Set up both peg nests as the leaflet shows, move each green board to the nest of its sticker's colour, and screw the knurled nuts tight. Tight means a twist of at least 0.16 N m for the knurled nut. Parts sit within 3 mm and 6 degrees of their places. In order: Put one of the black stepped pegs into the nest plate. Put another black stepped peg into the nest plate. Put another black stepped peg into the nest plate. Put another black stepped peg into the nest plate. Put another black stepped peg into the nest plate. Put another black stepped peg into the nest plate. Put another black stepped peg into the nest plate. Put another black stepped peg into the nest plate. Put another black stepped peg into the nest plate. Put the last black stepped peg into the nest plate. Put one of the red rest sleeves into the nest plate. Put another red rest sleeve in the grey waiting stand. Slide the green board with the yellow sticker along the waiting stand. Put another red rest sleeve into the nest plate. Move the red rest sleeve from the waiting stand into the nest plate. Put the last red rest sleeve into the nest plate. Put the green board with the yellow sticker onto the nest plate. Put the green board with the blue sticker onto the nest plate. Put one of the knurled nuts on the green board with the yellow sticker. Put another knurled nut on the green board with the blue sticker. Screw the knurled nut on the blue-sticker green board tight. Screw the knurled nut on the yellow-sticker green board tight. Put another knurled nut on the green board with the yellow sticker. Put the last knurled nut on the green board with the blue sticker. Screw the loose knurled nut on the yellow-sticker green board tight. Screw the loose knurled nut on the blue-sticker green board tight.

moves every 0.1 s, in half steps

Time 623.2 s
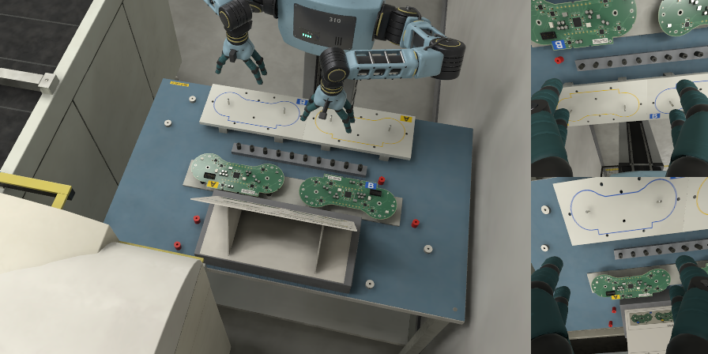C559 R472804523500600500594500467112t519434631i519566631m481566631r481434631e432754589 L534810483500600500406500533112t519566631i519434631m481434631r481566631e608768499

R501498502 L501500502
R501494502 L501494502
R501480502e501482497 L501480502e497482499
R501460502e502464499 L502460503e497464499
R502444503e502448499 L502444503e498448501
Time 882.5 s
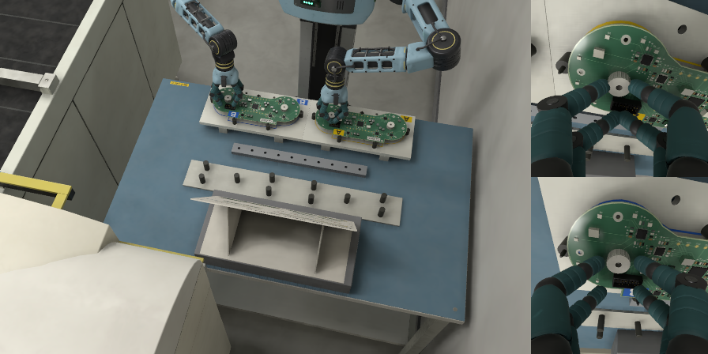C559 R457860541500597477600500498029t519478631i519523631m481523631r481477631e414794616 L544860521501597477600500503017t519516630i519483631m481495627r481505627e617787524

R503498501
hold
hold
Rt500502500i500499500m500499500r500501500
R501502502t500505500i500495500m500490500r500505500
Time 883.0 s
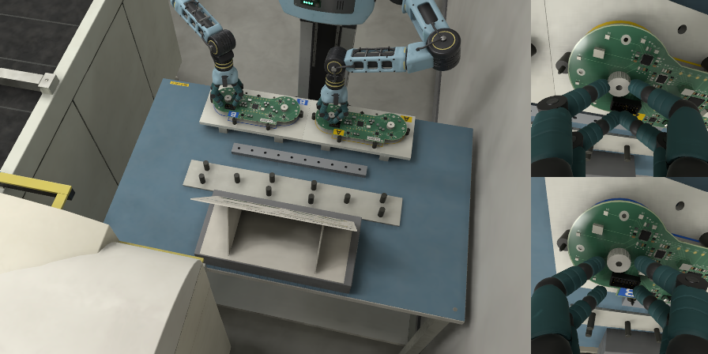C559 R457860541501597477600500504029t518478631i519523631m481523631r481478631e414794616 L544860521501597478600500503017t519516630i519483631m481495627r481505627e617787524

R501506502t500505500m500493500
Rt500505500i500495500r500505500
R502502503t501500500i500495500m500496500r500505500
Rt500501500i500499500m500499500r500502500
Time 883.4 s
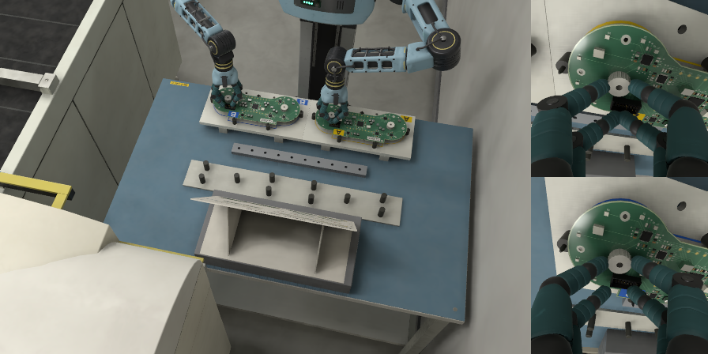C559 R457860541501597477600500504021t518482632i519519631m481516631r481483631e414794616 L544860521501597477600500503017t519516630i519483631m481495627r481505627e617787524

Rt500510496i500486495m500487495r500512495 Lt500479491i500532483m500519489r500481489
R501502502t500520491i500474487m500475487r500524487 Lt500485494i500524489m500511494r500489494
R501500502500504500500t500525487i500465480m500469480r500531481 L499498503500502500500t500489497i500517493m500505498r500495498
R498500501500524500500t500524488m500478485r500523485 L498498501500522500500t500487495i500521491m500508496r500492496
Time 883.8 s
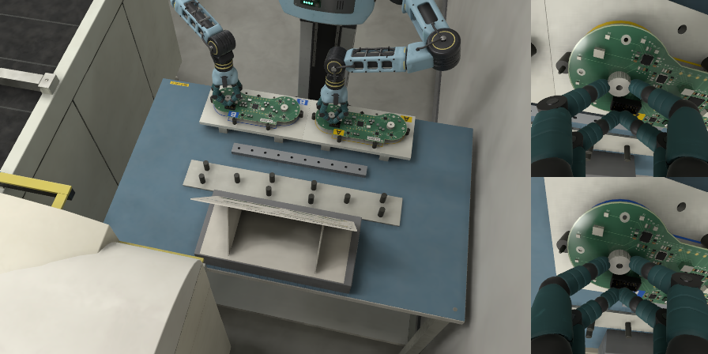C559 R457860541501597477600500503017t519484630i519517631m481504627r481494627e414794616 L544860521501597477600500503018t519517631i519483631m481495627r481506627e617787524

R497498499501546502500m500478486r500522486 L496498501500544500500t500488496i500519493m500507497r500493497
R494498499501564502500t500521491i500469483m500481489r500519489 L493500500500564500500t500487495
R493498500500572500500t501523489i500466480m500478486r500522486 L491500501500574500500t500488496i500517493m500506497r500494497
R491498501498576501500 L491500501500576500500t499486495i500521491m500509495r500491496
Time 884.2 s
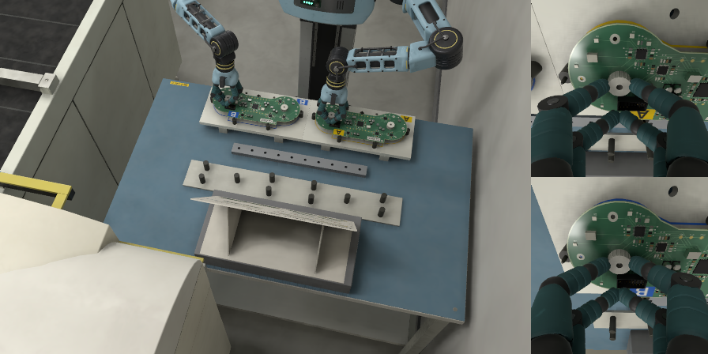C559 R456860541496598478598500481017t518484630i519517631m481504627r481494627e414795614 L543860521496597478598500481018t520517631i519483631m481494627r481506627e619786525

R491498501498578501500 L489500502500578500500t499484494i500524489m500512494r500488494e516486506
R491498504500580500500 L489500502498578501500t498482492i500528486m500515491r500485491
R491498504500576500500e505508475 L491500504500574500500t499483493i500526488m500513493r500487493
R493498505500556500500e504504481 L493498505500554500500t499483493i500527487m500514492r500486492
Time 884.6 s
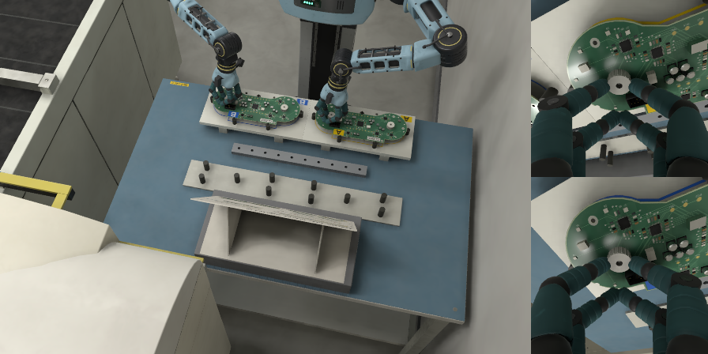C559 R454860541486597482579500439016t518484630i519516630m481504627r481494627e415797611 L540860521486597482579500439017t519516630i519483631m481495627r481506627e621784526

Re503500486 L496498505500532500500t499481492i500530484m500517490r500483490
Lt499479490i500533481m500520487r500480487
Lt499478490i500534480m500521486r500479487
Li500533481
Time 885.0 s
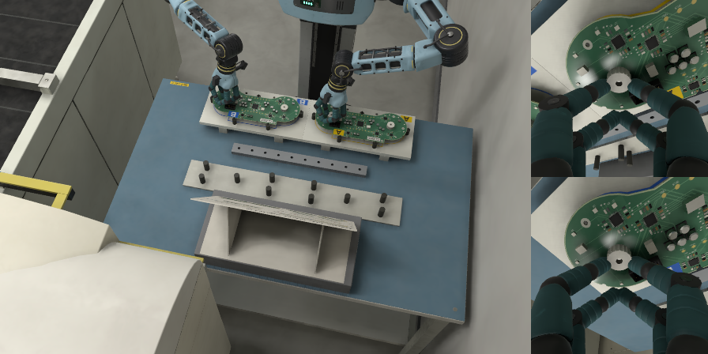C559 R453860541484597484570500429016t518484630i519516630m481504627r481494627e415797610 L540860521484597484570500429016t519516630i519484631m481495627r481506627e622784526

Lt499479490m500520487r500480487
hold
Rt500515494i500477489m500485491r500515492 Lt500486494i500523489m500514492r500487492
Rt500504499i500494498m500496498r500504498 Lt500497499i500505498m500503498r500497498
Rt500498500i500501500m500502500r500499500 L505496507t501502500i500498500m500498500r500501500
R503496505t500497500i500503500m500503500r500497500 Lt500503500i500496500m500496500r500503500
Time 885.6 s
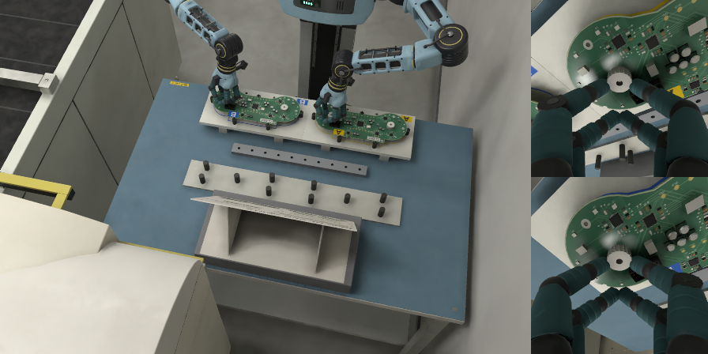C559 R453860541484597484570500428019t518483631i519518631m481506627r481493627e415797610 L539860521484597484570500428019t519517630i519483631m481494627r481507627e622784526

Rt500494500i500506500m500509501r500492501 L503496505t500506500i500494500m500491501r500509501
R502496503t501480500i500520500m500525503r500477503 L504494502t500520500i500480500m500476503r500523503
R503496501t501470500i500531500m500537504r500465504 L503486501t500531500i500471500m500464504r500535504
R503496501t500473500i500530500m500536503r500465503 L502466499t500527500i500472500m500464503r500535503
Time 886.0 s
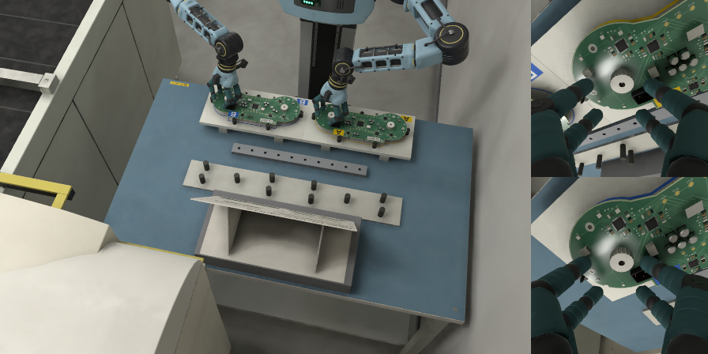C559 R453860542484597484570500428056t519458631i519531631m481533631r481467631e415796610 L540859523484598485570500428059t520536631i519461632m481467631r481533631e622784526

R502492496t500483500i500531499m500525501r500475501 L505448494t499526499r500525500
R503484493t500493500i500532497m500514499 L520440491502496499500t499514499m500487499r500514499
R504468492t500498500i500535495r500494499 L542436493503488498500t499503500m500494499
R504446492498498501500i500537494 L571440495508478497500t500497501r500503500
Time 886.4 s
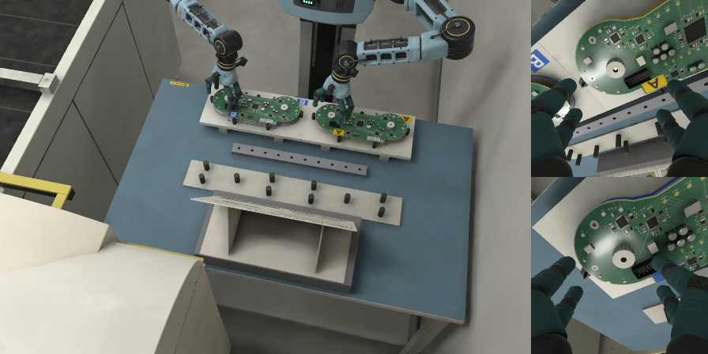C559 R453858543484598485571500429077t518447631i519541632m481551631r481449632e415796610 L542851521485598484571500430091t519556630i519448631m481449631r481551631e625780528

R505430497502492499500i500529495 L598442494511470495500
R505420511508478497500i500498500r500499500 L619442493514464493500
R505414521513464494500i500488503 L630438495516460491500t500499500
R505412525518452490500i500487503 L635438495515456490500e594490581
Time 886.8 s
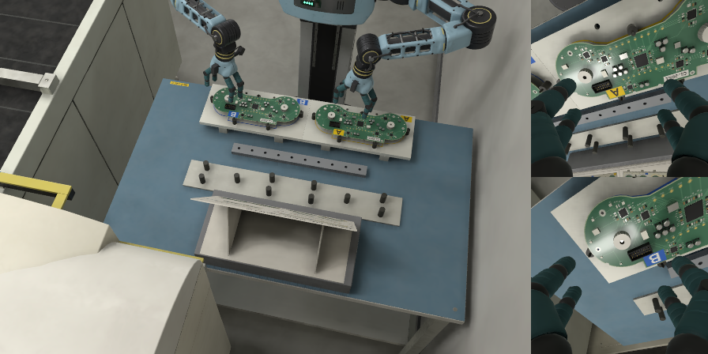C559 R454845543488598487578501438095t518447631i519558630m481552631r481448631e414793611 L561840519490599489584502446088t519552631i519448631m481448631r481552631e639778537

R505414525519446489500i500492502 L636438494516456489500
R507416524521442488500 L637438491516456489500
R506422523521444488500 L632442491518458490500
R506432520518450490500 L619448493513462491500
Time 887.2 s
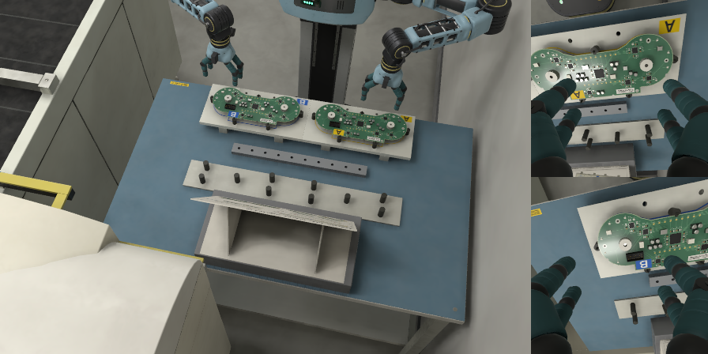C559 R455832547497600495593501464089t518447631i519553631m481552631r481448631e414789612 L582831518496600496594502467088t519552631i519448631m481448631r481552631e652778550

R504446517514460493500 L596458495512468492500
R504464512509474496500 L562472499
hold
hold
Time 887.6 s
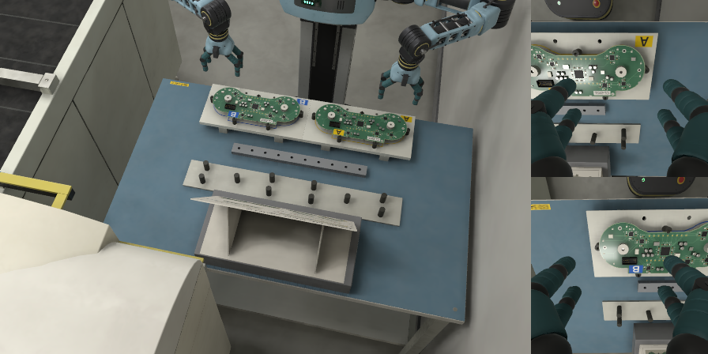C559 R455827549500600499597500478089t518447631i519553631m481552631r481448631e414788611 L592827517499600500597501477088t519552631i519448631m481448631r481552631e657780557

hold
hold
hold
hold
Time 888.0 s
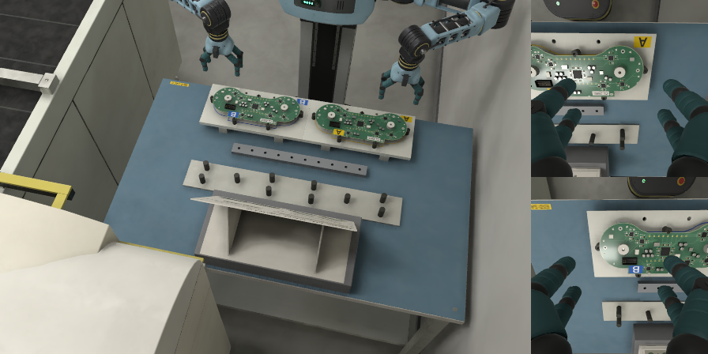C559 R455827549500600500598500478089t518447631i519553631m481552631r481448631e414788611 L592827517500600500597500478088t519552631i519448631m481448631r481552631e657780557

hold
hold
hold
hold
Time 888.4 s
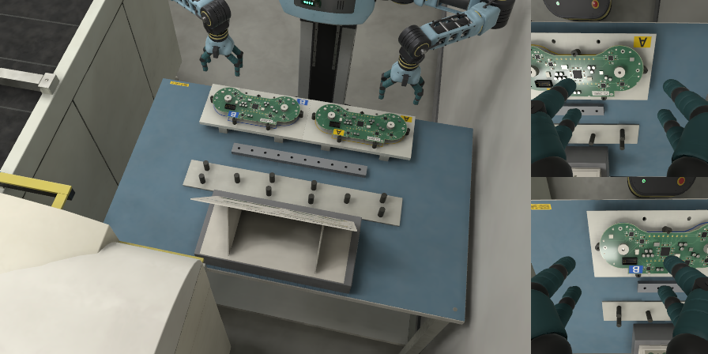C559 R455827548500600500598500478089t518447631i519553631m481552631r481448631e414788611 L592827517500600500597500478088t519552631i519448631m481448631r481552631e657780557

done
